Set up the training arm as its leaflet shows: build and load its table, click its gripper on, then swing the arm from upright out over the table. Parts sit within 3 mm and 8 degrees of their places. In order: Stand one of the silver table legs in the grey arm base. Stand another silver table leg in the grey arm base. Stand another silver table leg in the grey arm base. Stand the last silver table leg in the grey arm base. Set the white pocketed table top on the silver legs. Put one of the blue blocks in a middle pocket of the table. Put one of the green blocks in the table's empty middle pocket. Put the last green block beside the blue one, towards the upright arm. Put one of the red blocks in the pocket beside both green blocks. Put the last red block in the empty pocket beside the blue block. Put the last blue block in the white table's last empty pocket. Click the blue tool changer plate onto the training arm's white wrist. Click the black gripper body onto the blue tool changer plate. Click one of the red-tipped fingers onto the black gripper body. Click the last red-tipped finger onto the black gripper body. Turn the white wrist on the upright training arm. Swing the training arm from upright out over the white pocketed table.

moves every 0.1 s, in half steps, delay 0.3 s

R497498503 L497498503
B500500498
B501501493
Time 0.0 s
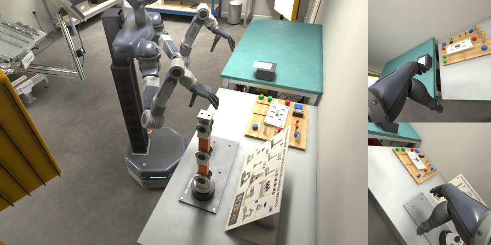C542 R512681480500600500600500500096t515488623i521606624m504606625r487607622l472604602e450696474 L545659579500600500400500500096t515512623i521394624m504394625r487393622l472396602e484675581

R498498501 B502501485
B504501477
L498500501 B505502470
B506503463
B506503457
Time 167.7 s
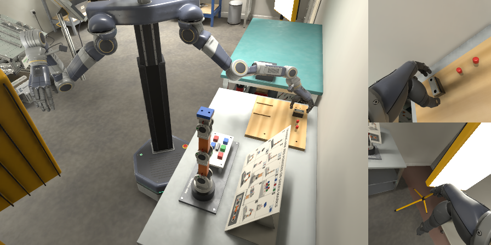C542 R357645451500600500521500402096t515488623i521606624m504606625r487607622l472604602e338661511 L655728523499600500408499539070t515496624i524410626m506411625r490460566l479461559e558662526

L500508503t500496500i500504500m500505500
Lt500496500i500504500m500505500
Lt500496500i500505500m500505500
L498498501t500496500i500505500m500505500
Lt500501500i500505500m501500500
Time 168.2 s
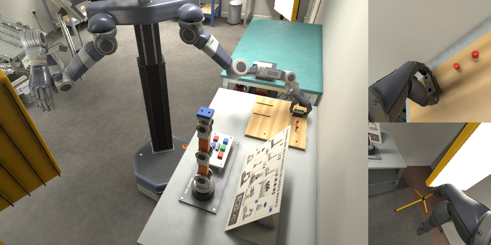C542 R357645451500600500521500402096t515488623i521606624m504606625r487607622l472604602e338661511 L655733523499600500408499539057t515489624i524416626m506419625r490460566l479461559e558662528

Lt499500500i499500500m500501500
Lt500489499i499504499m500506498r500500499l500500499
Lt501477497i499510499m499511498r500500497l501499498
Lt502470494i499515498m500515496l501500497
Lr500500497l501499497
Lt502471494i499516498m500516496r500500497
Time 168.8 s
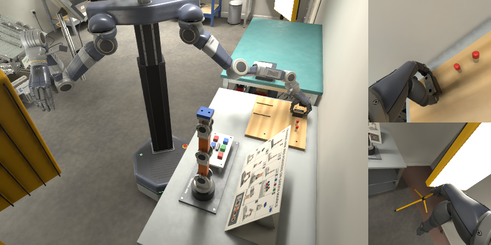C542 R357645451500600500521500402096t515488623i521606624m504606625r487607622l472604602e338661511 L655733523499600500408500539052t515487624i523420625m506420625r490460565l479461559e558662528

Lr500500497l500500498
L498496501r500500497l500500498
L498480501
L494462499r500499497l500499498
L483440488e479500455
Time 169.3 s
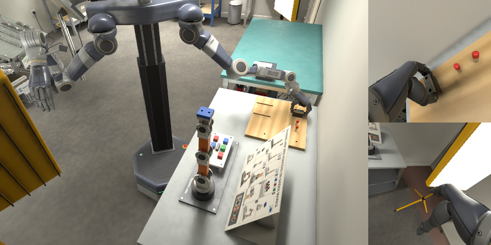C542 R357645451500600500521500402096t515488623i521606624m504606625r487607622l472604602e338661511 L655733523500600500408500539050t515486624i524421626m507421625r490460561l479460555e558662528

L468426477e466502440
L455418464t502470493r499499498l500499498
L447418458
L442420454
L440422456r500498499l500499500
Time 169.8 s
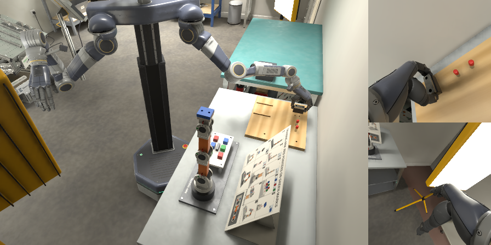C542 R357645451500600500521500402096t515488623i521606624m504606625r487607622l472604602e338661511 L651720519500600500408500539050t515487624i524421626m507421625r490459557l479460552e551663516

L441422453
L441422453e459492456
L440424451e460488458
L440424451e461486462
L440424451e464484465
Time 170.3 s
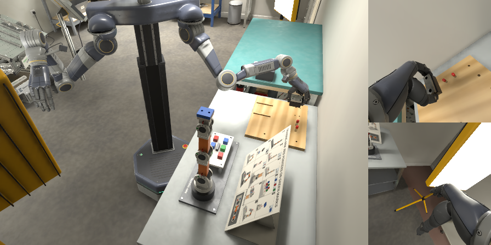C542 R357645451500600500521500402096t515488623i521606624m504606625r487607622l472604602e338661511 L637700508500600500408500539050t515486624i524421626m507421625r490457556l478458551e540665506

L441424453e465482467
L441424453e468478467
L441422453
L441422453
L441424453
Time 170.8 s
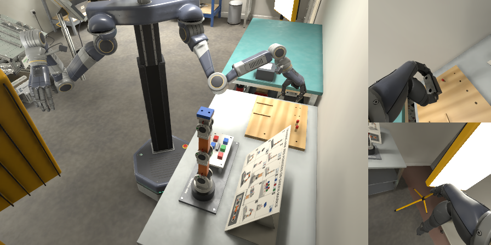C542 R357645451500600500521500402096t515488623i521606624m504606625r487607622l472604602e338661511 L619678493500600500408500539050t515486624i524421626m507421625r490457556l478458551e528660494

L441424453
L442424452
L441424453
L441424453
L440426451e468456474
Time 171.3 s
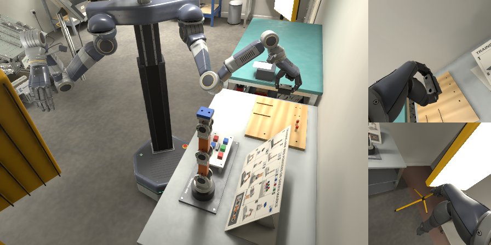C542 R357645451500600500521500402096t515488623i521606624m504606625r487607622l472604602e338661511 L602657479500600500408500539050t515486624i524421626m507421625r490457556l478458551e520653486

L438432450t503470493
L434438448
L432446445e448460481
L426454441e431456482
L424458438e422454486
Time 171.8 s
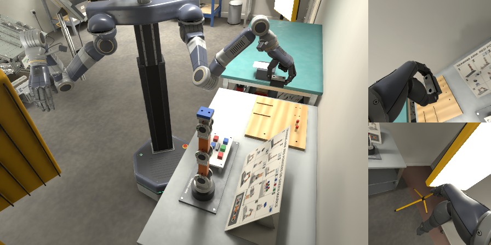C542 R357645451500600500521500402096t515488623i521606624m504606625r487607622l472604602e338661511 L587640467500600500408500539050t515486624i524421626m507421625r490457556l478458551e513644481

L424462438e432464493
L424468438e449474498
L424472438e457482501
L422472437e460476502
L422474437
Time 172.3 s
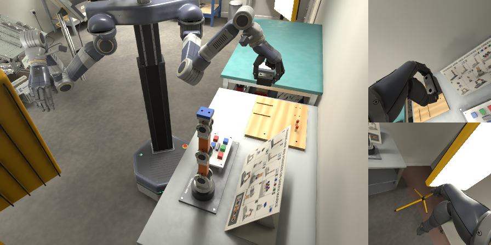C542 R357645451500600500521500402096t515488623i521606624m504606625r487607622l472604602e338661511 L567627450500600500408500539050t515486624i524421626m507421625r490457556l478458551e496633477

L422476437
L422474437
L421474438
L421476438498502501500
L422476437
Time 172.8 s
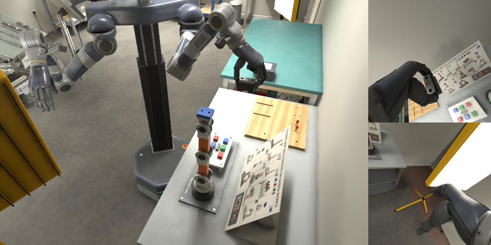C542 R357645451500600500521500402096t515488623i521606624m504606625r487607622l472604602e338661511 L545620431500600500408500538050t515486624i524421626m507421625r490457556l478458551e486627478

L422476437
L424478438
L433482446
L444486453
L458496465
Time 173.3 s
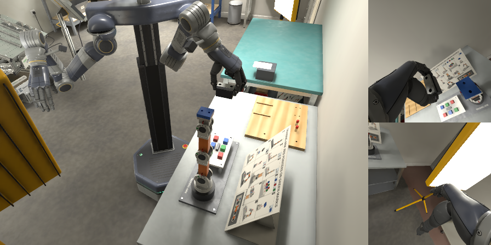C542 R357645451500600500521500402096t515488623i521606624m504606625r487607622l472604602e338661511 L523613413500600500408500539050t515486624i524421626m507421625r490457556l478458551e481615478

L474508480
L488510492
hold
L501500504
hold
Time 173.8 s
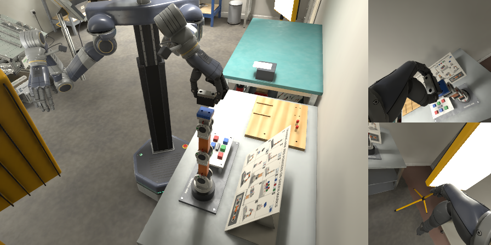C542 R357645451500600500521500402096t515488623i521606624m504606625r487607622l472604602e338661511 L508612401500600500408500539050t515486624i524421626m507421625r490457556l478458551e485599480

hold
hold
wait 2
L506500508
hold
hold
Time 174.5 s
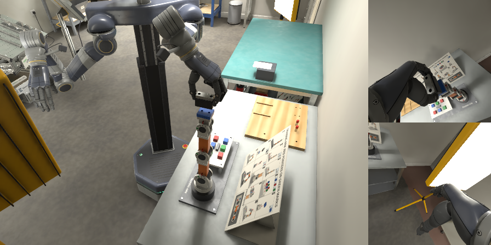C542 R357645451500600500521500402096t515488623i521606624m504606625r487607622l472604602e338661511 L508612400500600500408500539050t515486624i524421626m507421625r490457556l478458551e485600480

hold
hold
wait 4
L502512506500502500500
L504522505
L503522503
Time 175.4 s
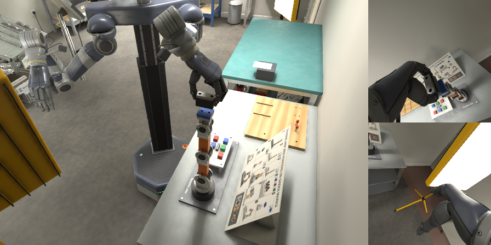C542 R357645451500600500521500402096t515488623i521606624m504606625r487607622l472604602e338661511 L508613401500600500408500539050t515486624i524421626m507421625r490457556l478458551e485601480

L503516503
L502512506
L502510506
L502510506
L503510503
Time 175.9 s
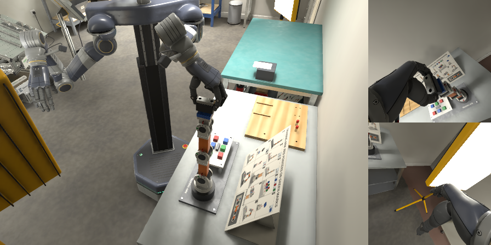C542 R357645451500600500521500402096t515488623i521606624m504606625r487607622l472604602e338661511 L509618401500600500408500540050t515486624i524421626m507421625r490457556l478458551e482606479

L503510503
L503512503
Le494502502
hold
hold
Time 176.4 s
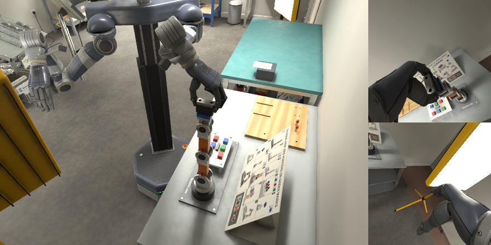C542 R357645451500600500521500402096t515488623i521606624m504606625r487607622l472604602e338661511 L509619401500600499408500540050t516486624i524421626m507421625r490457556l478458551e481609479

hold
L501504504t501478496i499511498m499511498
L501500504t501484498i499508499m499508499
L503498503t500488499i499507499m499507499
Lt500490499i499505499m499505499
L502496506t500492499i500504499
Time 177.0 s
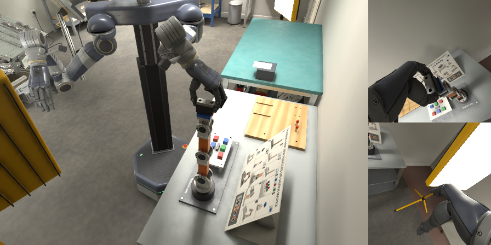C542 R357645451500600500521500402096t515488623i521606624m504606625r487607622l472604602e338661511 L509619401500600500408500540051t516487624i524421626m507421625r490457556l478458551e481608479

Lt500493500m500504500r500501501l501501501
Lt500494500i500503500m500503500r500501502
Lt500495500r500501503l501501502
Lr500501503l501501503
Lt500496500i499503500r500501503
Lt500497500i500502500m500502500
L502496506t500499500i500501500m500501500r500500499l500500499
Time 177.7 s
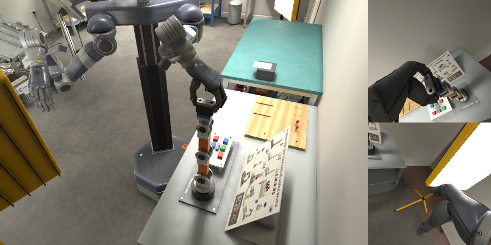C542 R357645451500600500521500402096t515488623i521606624m504606625r487607622l472604602e338661511 L509619401500600500408500540053t515488625i524420625m506420626r490458558l479459553e481608479

Lt500501500i500499500m500499500
L501494504t500502500i500498500m500498500
L501492504t500503500i500496500m500496500r500499499l500499499
L502482506t500504500i500495500m500496500
L503472503t500506500i500493500m500492499r500500502l500500502
L503464503t500504500m500494499r500501505l500500503
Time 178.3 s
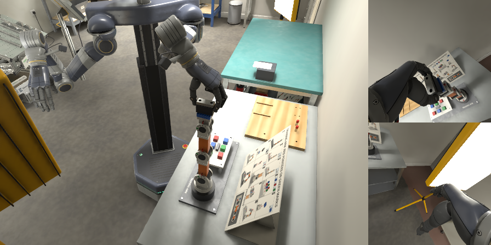C542 R357645451500600500521500402096t515488623i521606624m504606625r487607622l472604602e338661511 L509618401500600500408500540055t515489625i524419626m506419626r490459559l479460553e481607479

L502466506r500500504l501502505
L502478506r500500503
Lr500500502l501501503
Ll500500502
Lr500500502
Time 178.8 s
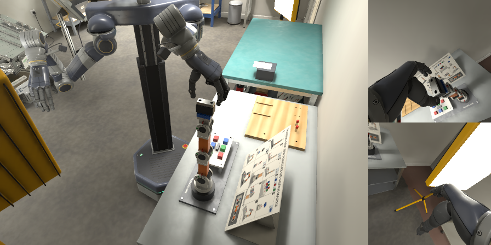C542 R357645451500600500521500402096t515488623i521606624m504606625r487607622l472604602e338661511 L509611401500600500408500540069t515495625i524411626m506411625r490459562l478460556e485598480

L504498505r500501501
R503488503e502490499 L502490506r500501501e500492500
R503472503e502474499 L502474506r500501501e497476500
R503456503e499458498 L502458506e501458502
R501448504e496452495 L502450506e510442502
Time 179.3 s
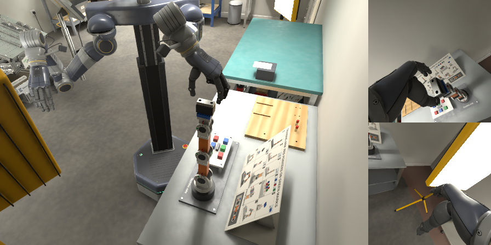C542 R357644451500600500521500402096t515488623i521606624m504606625r487607622l472604602e338660511 L509609401500600500408500540070t515496625i524411626m506411625r490459565l479461559e486596481

R501448504e496450493 L502448506e514438504
R503454503e499456496 L504454505e510448502
R503458503e502460499 L503460503e502460499
R501468502e507468505 L501470504e491478495
Re504484505 L501486504e489492496
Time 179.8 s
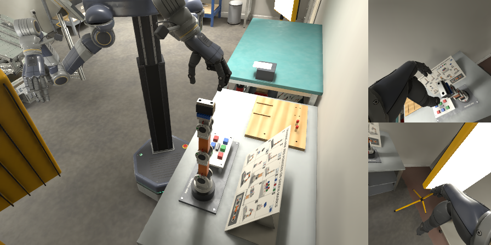C542 R357633451500600500521500402096t515488623i521606624m504606625r487607622l472604602e337650510 L509597401500600500408500540070t515496625i524411626m506411625r490460566l479461559e487585481

hold
R503498503 L502500506
hold
hold
L516510513t500498500i500503500m500503500
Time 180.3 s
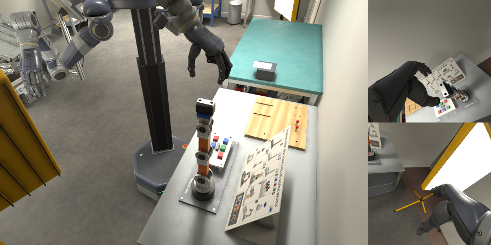C542 R357628451500600500521500402096t515488623i521606624m504606625r487607622l472604602e338643511 L508593401500600500408500540070t515496625i524411626m506411625r490460566l479461559e485580481

L528522521499500498500t500489500i500511500m500512500
L542540533i500511500m500512500
L555552543500500497500t500490500i500511500m500512500
L566562549499500496500t500490500m500505500
L573564551i500506500m500505500
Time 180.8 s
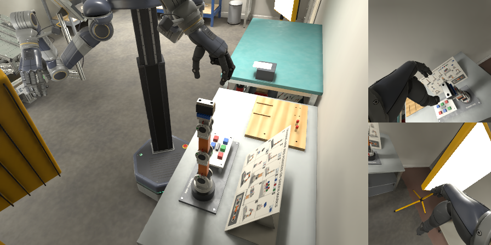C542 R357628451500600500521500402096t515488623i521606624m504606625r487607622l472604602e338643511 L514597404500600499408500540053t515488625i524420626m506420625r490460566l479461559e481591479

L574564553499500496500t500500499i500502500m500502500
L573564551t500501500i500504500m500504500r500500499l500500499
L572566550499500496500t500499500i500502500m500501500r499500500l500501500
L573564549t500496500r500500499l500500499
L572566550499498498500m500501500r500500501l500500501e513558515
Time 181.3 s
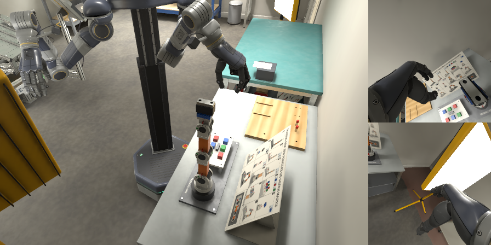C542 R357628451500600500521500402096t515488623i521606624m504606625r487607622l472604602e338643511 L532615417503600498409504541038t515481624i524428626m506428625r490460566l479461559e480617480

L573566551497498497500m500501500
L572566550
L572566550499500496500
L572566550
L572566550499500496500
